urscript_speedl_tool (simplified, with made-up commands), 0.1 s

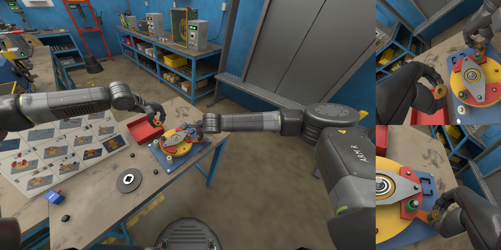R 65 518 430, -1 100 -1, -6 0 100, 18, tips 15 31 124, 24 65 125, 6 63 124, -10 42 56, -22 41 51. L -143 414 425, 0 100 0, -56 0 -83, 27, tips 15 -26 124, 24 -68 125, 7 -67 125, -10 -43 56, -22 -42 51. Base. Head 0 45. Camera 580, 0 71 70, 100 0 0

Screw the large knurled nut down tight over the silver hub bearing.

right: speedl(in_tool([0.000, 0.000, 0.000, 0.00, 0.00, 2.19]), a=5)
right: rq_move(247)
right: set_thumb([0.000, 0.000, 0.000])
right: set_index([0.000, 0.000, 0.000])
right: set_middle([0.000, 0.000, 0.000])
right: set_ring([0.000, 0.000, 0.000])
right: set_little([0.000, 0.000, 0.000])
left: speedl(in_tool([-0.003, 0.002, 0.001, 0.00, 0.00, 0.00]), a=5)
left: rq_move(224)
left: set_thumb([0.000, 0.000, 0.000])
left: set_index([0.000, 0.000, 0.000])
left: set_middle([0.000, 0.000, 0.000])
left: set_ring([0.000, 0.000, 0.000])
left: set_little([0.000, 0.000, 0.000])
set_base([0.000, 0.000, 0.00])
set_head([0.00, 0.00])
